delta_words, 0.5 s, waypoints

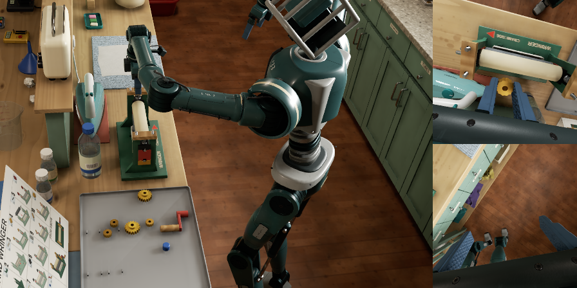R 238 1092 1952, -23 96 12, 50 1 87, 110. L -165 1174 1630, 1 100 -1, 18 -1 -98, 24. Base. Camera 2286, 6 65 76, 100 -9 0

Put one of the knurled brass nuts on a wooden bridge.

R right 0 tipaway 0 L left 36 down 24 away 73 tipaway 0 close 10 B500500500
